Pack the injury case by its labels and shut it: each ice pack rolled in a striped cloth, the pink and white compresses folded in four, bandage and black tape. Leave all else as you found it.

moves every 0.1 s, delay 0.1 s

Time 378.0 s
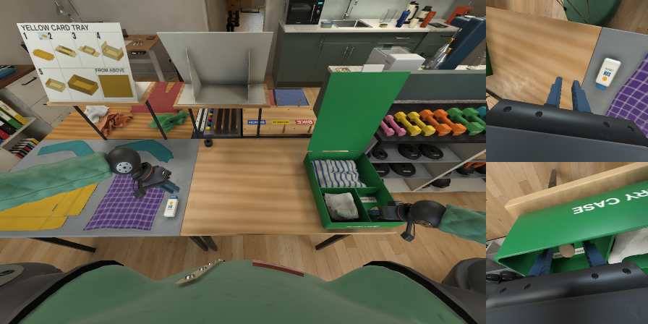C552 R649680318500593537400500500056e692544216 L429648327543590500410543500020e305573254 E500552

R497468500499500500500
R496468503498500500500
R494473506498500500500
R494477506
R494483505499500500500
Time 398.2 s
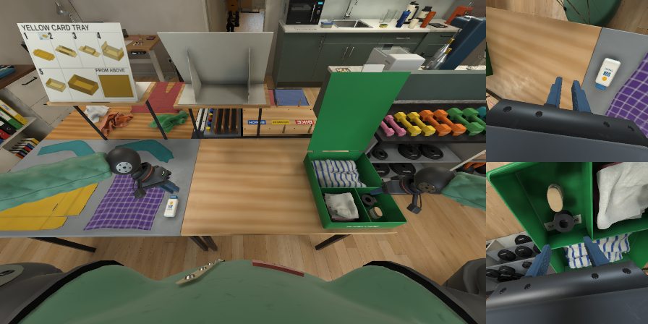C552 R648661333500595530400500500062e692544217 L429648327543590500410543500020e305573254 E500552

R499493498
hold
hold
hold
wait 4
R498488501500500500539
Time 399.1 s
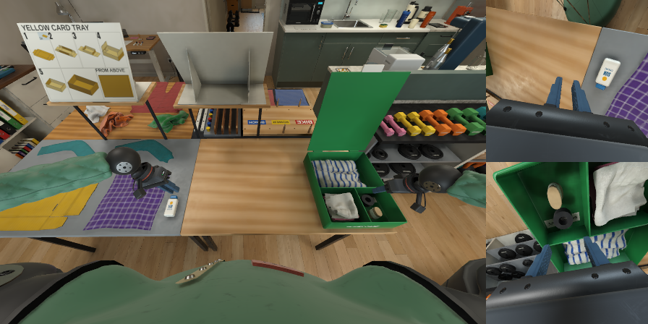C552 R648658333500595531400500500062e692543215 L429648327543590500410543500020e305573254 E500552

R497477504
R497465507499500500500
R496459509
R495454512499500500500e500502499
R495454513499500500500e500505503
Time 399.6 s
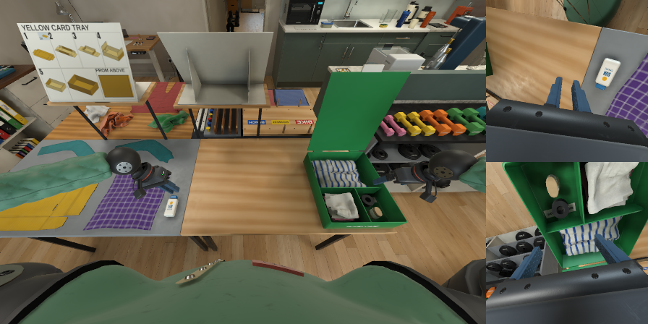C552 R647643336500596529400500500101e692542213 L429648327543590500410543500020e305573254 E500552

R495454514498500500500e501507507
R494456515
R494455516499500500500
R494456516499500500500
R494456517499500500500
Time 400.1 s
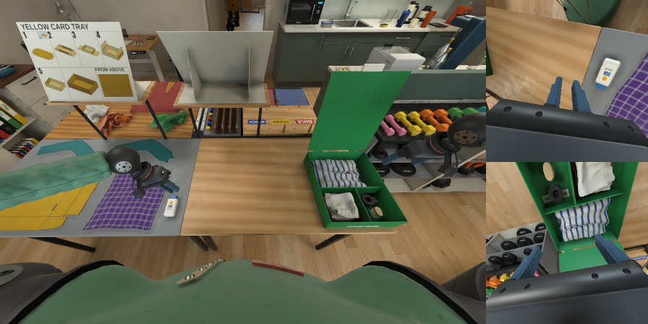C552 R644619344500596527400500500101e692543214 L429647327543590500410543500020e305573254 E500552

R493457518499500500500
R494458518499500500500
R493458518
R494458519499500500500
R493459519
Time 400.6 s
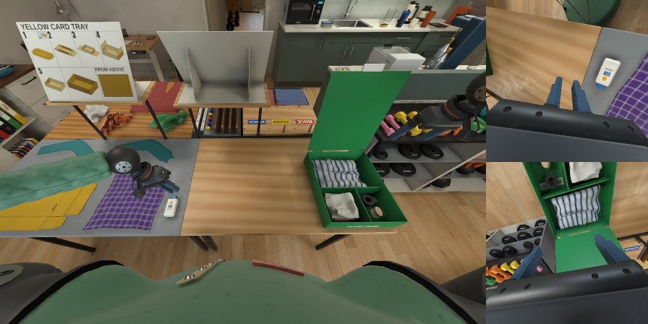C552 R641597354500597525400500500101e693545224 L429647327543590500410543500020e305573254 E500552

R492459520
R492458522
R492460523499500500500
R492461525
R491463527499500499500e495501547
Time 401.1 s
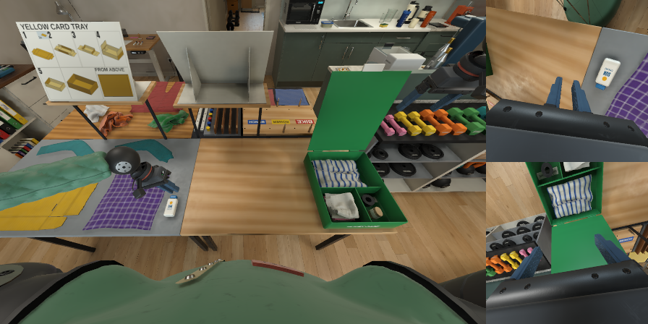C552 R638576367500597524400500500101e693547241 L429647327543590500410543500020e305573254 E500552

R490466529e494498548 Le501501503
R489470532499500500500
R489473534
R488476536500499500500
R488477538500499499500
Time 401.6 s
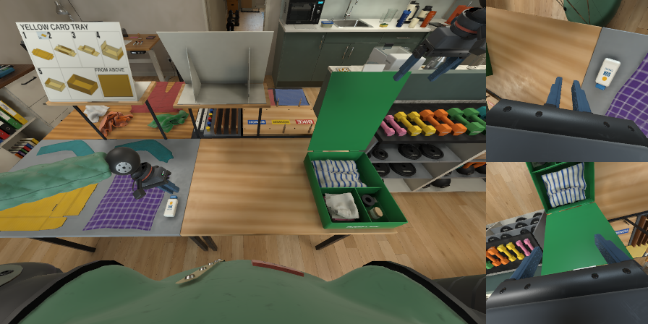C552 R633561384500598522400500500101e690548264 L429648326543590500410543500020e305573254 E500552

R488481540
R488485541e481495551
R490491542500499500500e481494546
R491497542
R494505538500500500500
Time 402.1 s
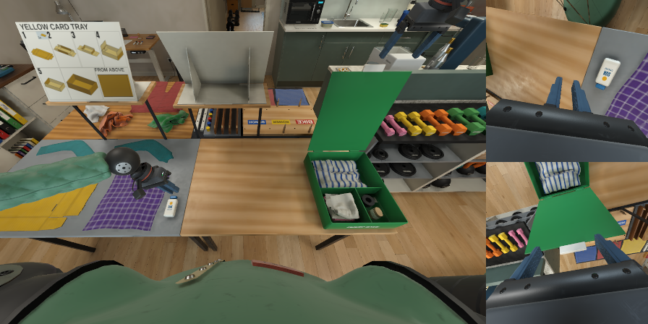C552 R627553406500598520400500498101e682545287 L429647326543590500410543500020e305572253 E500552

R496510532
R498511522
R499508514
R500504506
hold
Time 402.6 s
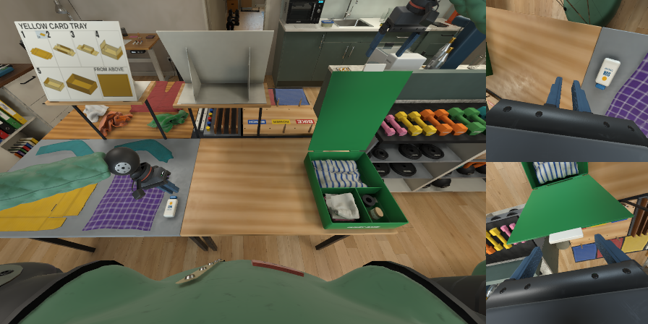C552 R626558419500598520400500499101e676546299 L429647326543590500410543500020e305572253 E500552

hold
hold
R500503500500500500488
R500508501
R501513502
